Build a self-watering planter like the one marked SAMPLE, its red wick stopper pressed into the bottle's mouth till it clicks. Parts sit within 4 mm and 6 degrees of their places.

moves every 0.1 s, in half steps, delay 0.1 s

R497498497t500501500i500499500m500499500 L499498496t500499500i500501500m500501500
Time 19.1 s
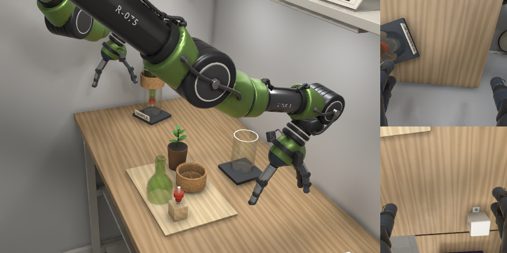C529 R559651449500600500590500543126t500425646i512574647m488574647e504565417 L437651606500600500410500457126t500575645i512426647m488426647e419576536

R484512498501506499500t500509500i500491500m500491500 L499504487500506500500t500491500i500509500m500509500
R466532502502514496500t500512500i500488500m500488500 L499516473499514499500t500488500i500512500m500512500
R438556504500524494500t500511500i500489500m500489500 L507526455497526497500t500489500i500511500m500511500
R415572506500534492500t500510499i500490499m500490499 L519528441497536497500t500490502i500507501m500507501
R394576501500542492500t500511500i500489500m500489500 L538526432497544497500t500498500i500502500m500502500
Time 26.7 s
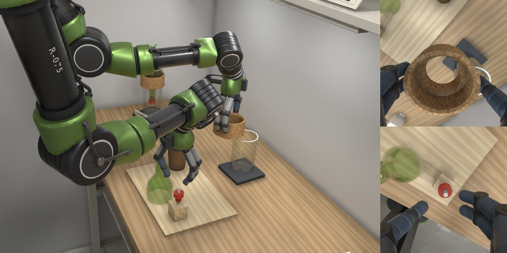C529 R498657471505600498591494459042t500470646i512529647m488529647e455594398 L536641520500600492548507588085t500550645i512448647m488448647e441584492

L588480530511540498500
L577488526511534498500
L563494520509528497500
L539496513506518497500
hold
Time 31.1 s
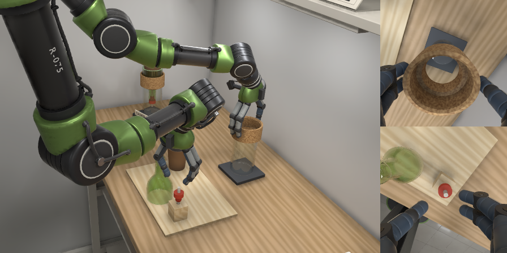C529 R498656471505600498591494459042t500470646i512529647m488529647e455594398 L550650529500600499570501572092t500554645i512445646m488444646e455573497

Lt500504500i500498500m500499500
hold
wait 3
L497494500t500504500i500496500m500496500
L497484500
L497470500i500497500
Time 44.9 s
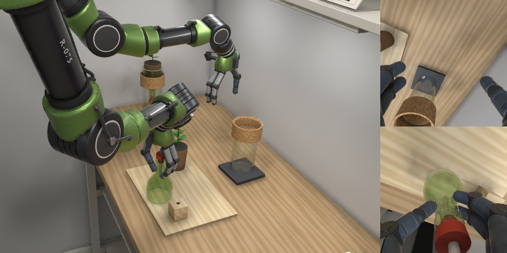C529 R485667491504600497582495443022t500482644i512521646m488520646e457592408 L533640563501600496569502572100t500559645i512442647m488441646e444578510

R504432502504502504500 L473482468458488493500t500491501i500506501m500507501
R510432505510502510500t500524488i500478491m500479491 L470478465454488491500t500500501i500502500m500502500
R517438509516504517500t500527486i500475490m500476490 L467476462451488491500t500502500
R524444511519504523500t500529484i500473488m500474489 L466474458449486490500
R529448514523506528500 L463470455449488490500i500499500
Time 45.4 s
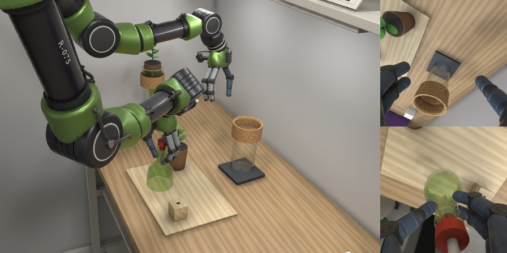C529 R486655492499600501582501442021t500482644i512521646m488520646e457592407 L528637556507595470564519575091t500554646i512446647m488446647e440579512

R532450514529506531500 L463468455449488490500
R535450514531508534500 L462462454448488488500
R535452511534508534500 L460462452448488488500
R536452510536510535500 L460458452448488488500
R538452508539510535500 L460456452449490487500
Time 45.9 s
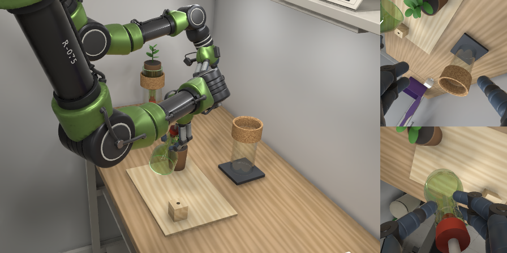C529 R493645496477595522575532442021t500483643i512521646m488520646e463591407 L521630546519576438559541569094t500556646i512445647m488445647e432583513

R539450507539512535500 L459454453449490487500
R539450504540512534500 L458454452448490486500
R540450501541512532500 L458454455448490486500
R540448498541512532500 L458456455448492486500
R541446497541514532500 L457456458450492484500
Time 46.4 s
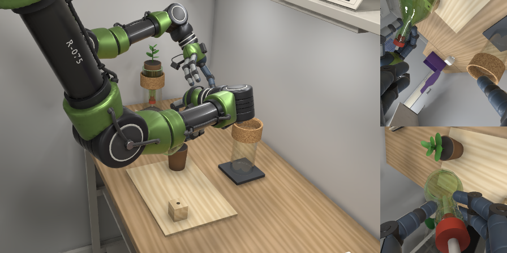C529 R499636498461580545562559448021t500483643i512521646m488520646e468590406 L514621538529552420559556558094t500556646i512445647m488445647e425587512

R540446496540516531500 L459458459450492484500
R538446494540516531500 L460460461448492483500
R537444493540516531500 L463462463451492483500
R537444490540516531500 L467468468452492484500
R537444490542518530500 L473472474458494485500
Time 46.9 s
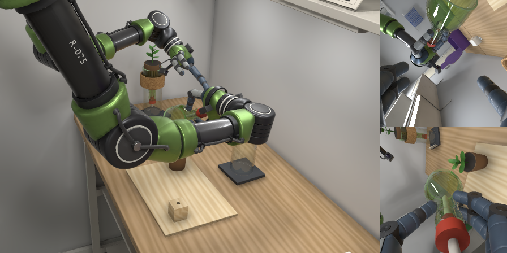C529 R507625498451555568541583462021t500483643i512521646m488520646e473589405 L507613530538519410563566541094t500556646i512445647m488445647e417590508

R536444488542518530500 L482482481469496491500
R533446488539518530500
R532450487537518528500t500528486i500472488m500473488
R527454488536516527500
R522460488530514524500
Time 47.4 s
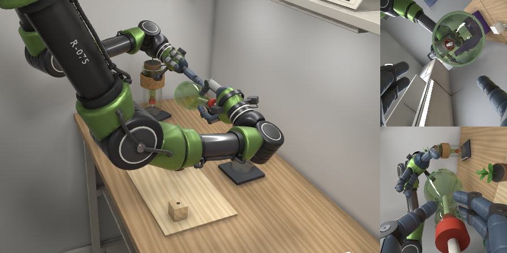C529 R514614497452525584520596483021t500483643i512521646m488520646e475588403 L504609526542499409566569529094t500556646i512445647m488445647e414592505

R517468489526512519500
R512478492
hold
hold
R499496499501502501500
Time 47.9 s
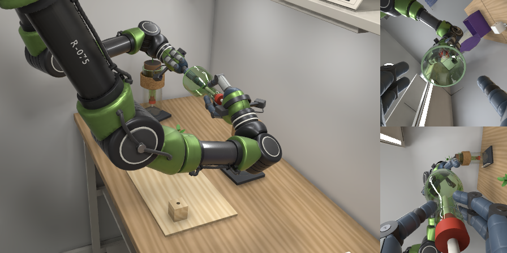C529 R518608496457506590507600497021t500483643i512521646m488520646e475588403 L504609526542499409566569529094t500556646i512445647m488445647e414592505

hold
R497498497
hold
hold
hold
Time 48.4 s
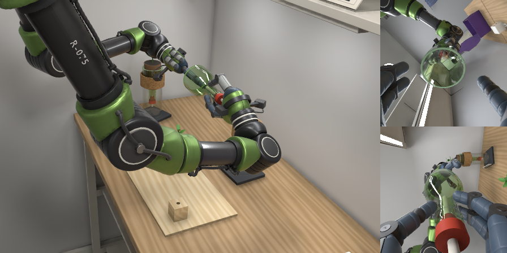C529 R518608496458505590507600497021t500483643i512521646m488520646e475589403 L504609526542499409566569529094t500556646i512445647m488445647e414592505

R497496497 L499498496
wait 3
R497498497 L506498478
L517498459499498499500t500496500i500504500m500504500
L523498448t500489500i500512500m500512500
L521498450t500489500m500512500
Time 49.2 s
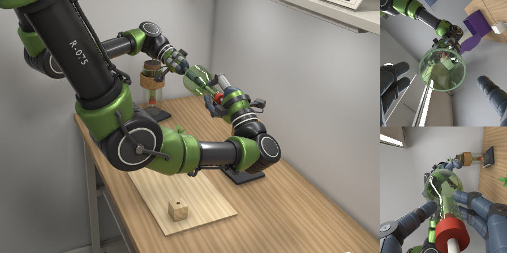C529 R518608496458505590507600497021t500483643i512521646m488520646e474589403 L506609522542498409566569529086t500552646i512449647m488449647e413592503

L517498459t500489500i500512500m500512500
L511498471t500497500i500502500m500503500
L505498482t500486498i500510499m500511499
Lt500472494i500520497m500521497
Lt500464490i500528495m500529495
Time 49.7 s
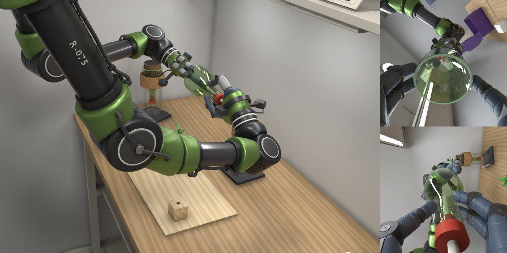C529 R518608496458505591507600497021t500483643i512521646m488520646e474589403 L509609517542498409566569529069t500543645i512457647m488457646e413593501

Lt500466491
Lt500463489i500533493m500534493
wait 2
Rt500514494i500485495m500485495
Rt500501500i500499500m500499500
Rt500499500i500501500m500501500
Rt500498500i500503500m500503500
Rt500497500i500503500m500503500
hold
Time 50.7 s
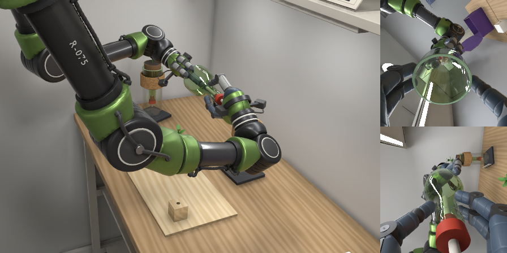C529 R518608496458505590507600498027t500480644i512524647m488523646e474589403 L509609517542498409566569529067t500541645i512457646m488457646e412593500

hold
hold
R499498493t500491501i500507500m500508500 L497498500
R505498482t500489501m500510500 L494498505
R512496466t500490501m500510499 L491498514
R521496450m500503500 L488498525
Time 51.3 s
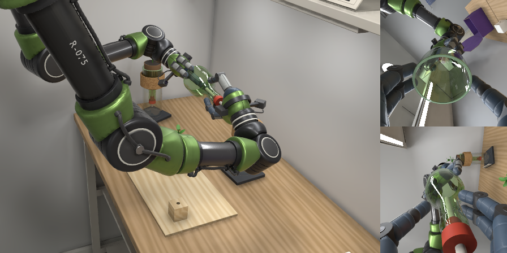C529 R518607495458505590507600498042t500472645i512530647m488531647e474589402 L508609517542498409566569529067t500541645i512457646m488457646e412593500

R527496436 L482498536
R532496423i500501500 L476498547
R532494423t500499500m500499500 L479500553506500500500
R529494429m500499500 L487502551516500502500
R522494444 L501506545528498504500
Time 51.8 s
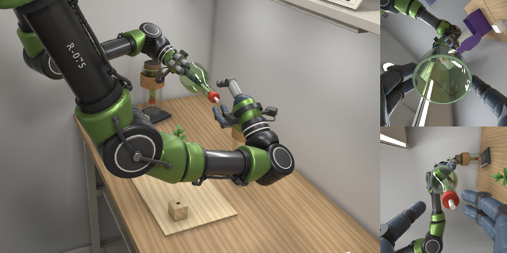C529 R524607483458505591507600498050t500467645i512533647m488534647e475589398 L505609524542498409566569530067t500541645i512457646m488457646e413592504

R515496458 L514506539539498504500
R509498475 L524508532547498506500
R503498486 L533508527551498507500
L539506524554496507500
L542502521552496506500
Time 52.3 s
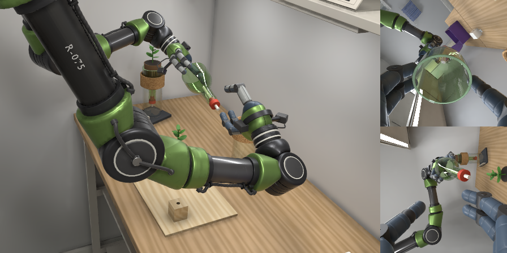C529 R527606476458505590507600498050t500466645i512533647m488533647e477589396 L508612532543522413563562547067t500541645i512457646m488457646e416591507

L543496520554496505500
L545492518552496503500
L543488520552496503500
L542484521554496502500
L539478521554498502500
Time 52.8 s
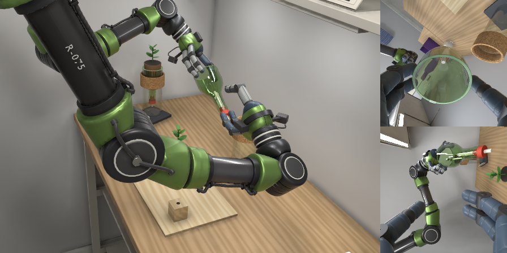C529 R527606476458505590507600498050t500466645i512533647m488533647e477589396 L517612537543553427560543567067t500541645i512457646m488457646e420590507

L535476522554498502500
L530474521551498502500
L526476519551498502500
L521478516545500501500
L517484515540500501500
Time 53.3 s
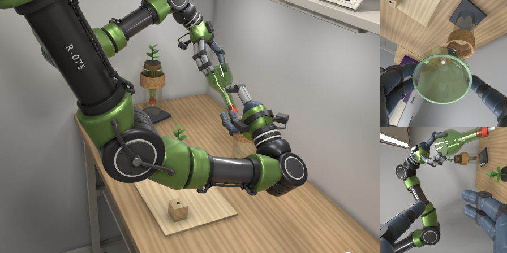C529 R527606476458505590507600498050t500466645i512533647m488533647e477589396 L524609542543576451558518579067t500541645i512457646m488457646e424589505

L510488510531500501500
L505492506
hold
hold
hold
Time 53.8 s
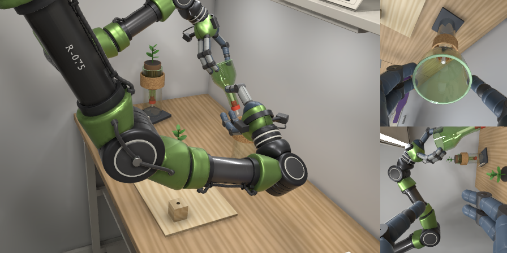C529 R527606476458505590507600498050t500466645i512533647m488533647e477589396 L526607545542585468558502581067t500541645i512457646m488457646e425589503

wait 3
R499498499
hold
hold
L523510484504500507500
L549524468507500516500
L571538450515502525500
L581550443520500530500
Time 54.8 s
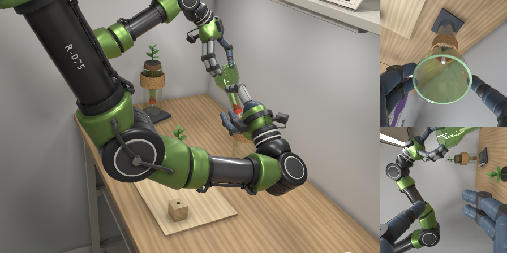C529 R527606476458505590507600498050t500466645i512533647m488533647e477589396 L531610543538587469558503582067t500541645i512457646m488457646e427588503

L581560440524500535500
L577566442527500538500
L565570447528500539500
L555570456527500538500
L539568466523500530500
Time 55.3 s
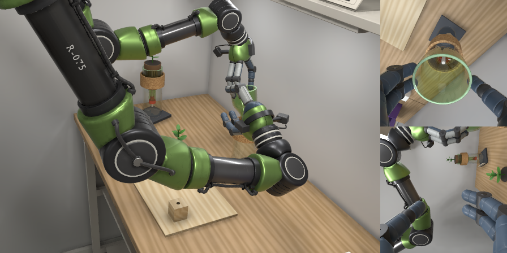C529 R528606476458505590507600498050t500466645i512533647m488533647e477589396 L546623532515598484557505582067t500541645i512457646m488457646e444581500

L528564477519500523500
L515558486512500516500
L506550492
L500542497
L497538497
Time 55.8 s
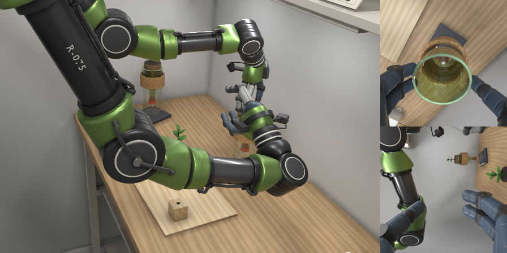C529 R527606475458505590507600498050t500466645i512533647m488533647e477589396 L550636529501600494557504582067t500541645i512457646m488457646e455573497

L497530500
L497522500
R497498500 L497516500
L497510500
hold
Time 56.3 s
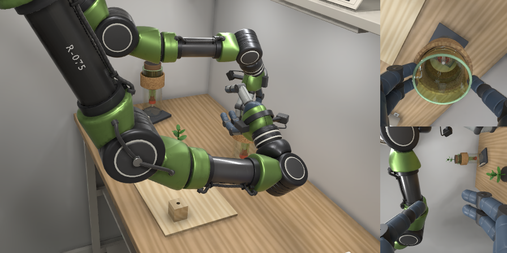C529 R527606475458505590507600498050t500466645i512533647m488533647e477589396 L550642529501600494556504582067t500541645i512457646m488457646e456573497

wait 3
L499502499t500481497i500517498m500518498
Lt500501500i500501500m500501500
Lt500501500i500499500m500499500
Lt500502500i500498500m500498500
Lt500503500i500497500m500497500
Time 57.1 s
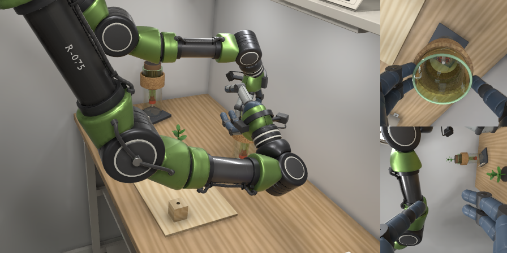C529 R527606475458505590507600498050t500466645i512533647m488533647e477589396 L550642529501600494556504582072t500544644i512455646m488455646e456572497

Lt500507500i500495500m500494500
Li500494500
Lt500504501i500497500m500498500
Li500501500m500501500
Li500502500
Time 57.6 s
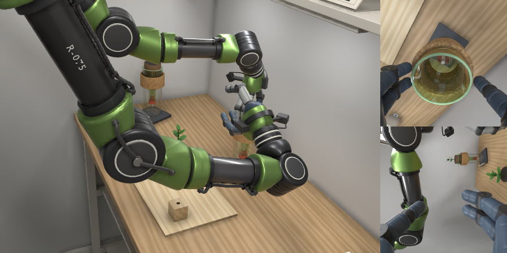C529 R527606476458505590507600498050t500466645i512533647m488533647e477589396 L550642529501600494557504582084t500550645i512449646m488450646e456573497

L497492500t500505500i500496500m500496500
L497480500
L497462500t500504500
L497444500
L484438501503500500500t500496500i500503500m500503500
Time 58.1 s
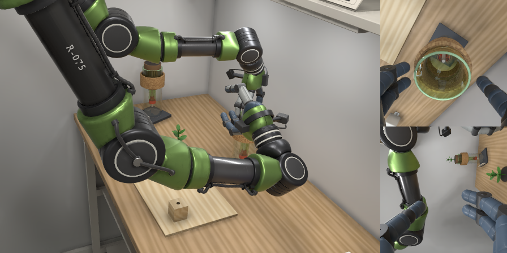C529 R527606476458505590507600498050t500466645i512533647m488533647e477589396 L550639529501600494557504582091t500555645i512446646m488447646e456573497

L462444506t500485500i500512500m500512500
L435464509t500496500i500504500m500504500
L408484513503500500500t500484499i500514500m500513500
L388504512504500502500t500505500i500497500m500497500
L372520510t500505500
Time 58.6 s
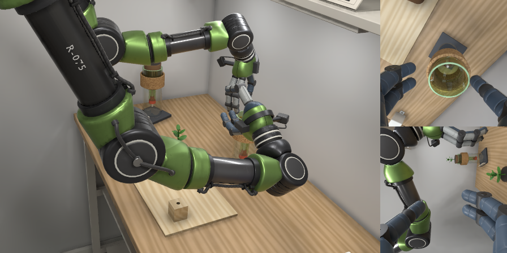C529 R527606475458505590507600498050t500466645i512533647m488533647e477589396 L541631530501600496557502582069t500542645i512457647m488456646e448579496

L363534506504500502500
L357542503
L360548500504500502500
L364550499
L378548496
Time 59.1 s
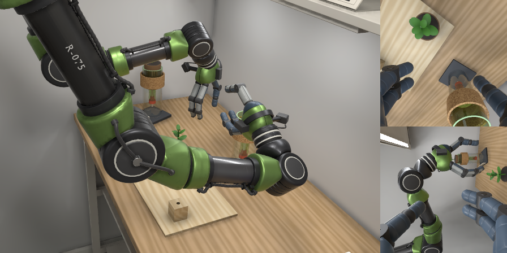C529 R527606476458505590507600498050t500466645i512533647m488533647e477589396 L515638531501600499557501582082t500550645i512451646m488451646e424591492

L394542498501500501500
L421532498
hold
hold
L492502497
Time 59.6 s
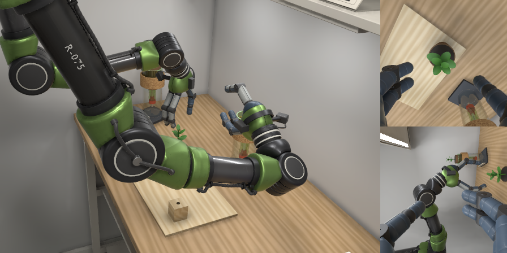C529 R527606476458505590507600498050t500466645i512533647m488533647e477589396 L498645531500600500557500582082t500550645i512451646m488451646e407596487

hold
hold
L497498500
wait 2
L497498503
hold
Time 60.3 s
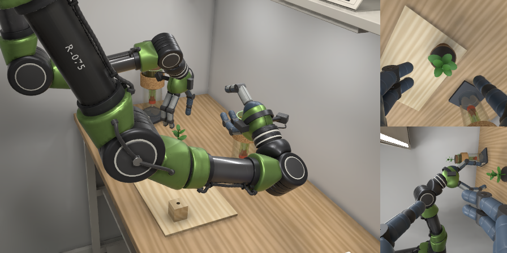C529 R527606476458505590507600498050t500466645i512533647m488533647e477589396 L497646531500600500557500582082t500550645i512451646m488451646e406596487

hold
hold
hold
L499532499
L500566497
L500590497
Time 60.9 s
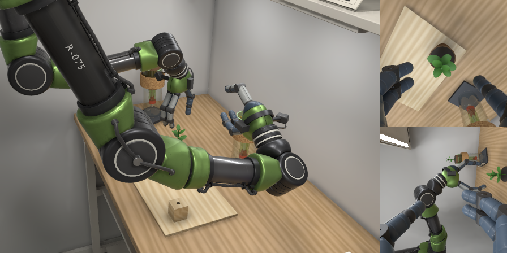C529 R527606476458505590507600498050t500466645i512533647m488533647e477589396 L497646531500600500557500582082t500550645i512451646m488451646e406596487

L500594497501500499500
L499586499
L499576499t500496500i500505500m500505500
L497564500t500488500i500512500m500513500
L497552500t500488500i500512500
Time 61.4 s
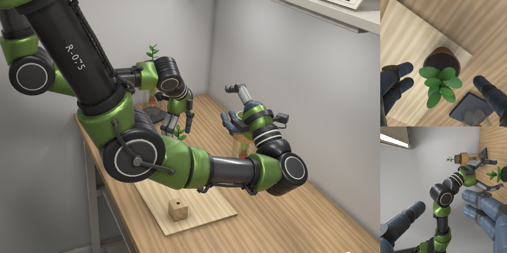C529 R527606476458505590507600498050t500466645i512533647m488533647e477589396 L498665531500600500557500582078t500548645i512453646m488453646e407595487

L497540500t500488500i500512500m500512500
L497528500t500497500i500502500m500502500
L497518500t500496499i500503500m500504500
Lt500495499i500503500m500505500
Lt500492499i500506500m500507500
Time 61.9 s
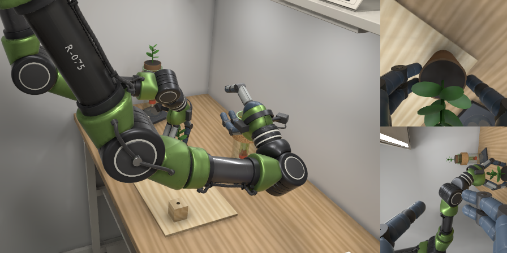C529 R527606475458505590507600498050t500466645i512533647m488533647e477589396 L497671531500600500557500582059t500539646i512462647m488462646e408595487

Lt500492499i500507499m500508499
Lt500491499i500508499m500509499
Lt500490499i500508499m500510499
Lt500489499i500509499m500511499
Lt500488498
hold
Lt500486497i500510498m500512498
hold
Lt500485497i500512498m500514498
L499498499
L499490499t500483497i500513498m500515498
L499478499
L499458499
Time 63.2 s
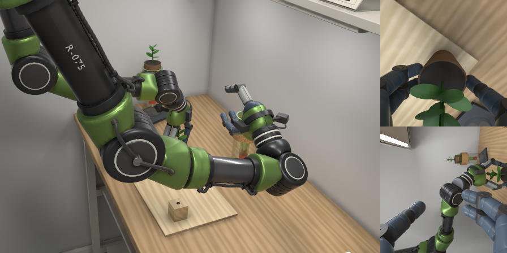C529 R527606476458505590507600498050t500466645i512533647m488533647e477589396 L497671531500600500557500582056t500537645i512464646m488463647e408595487

L501438499
L513416499501500499500
L530398500
L547382500500500494500
L561372501502500493500
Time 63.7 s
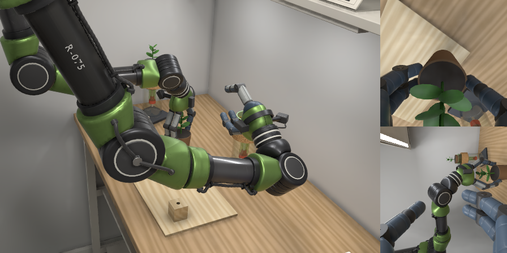C529 R527606476458505590507600498050t500466645i512533647m488533647e477589396 L500658531501600501557499582056t500537645i512464646m488463647e407595487

L571368499502498490500
L578368498500498489500
L582370497500498489500
L586374498498500489500
L595382496498500489500
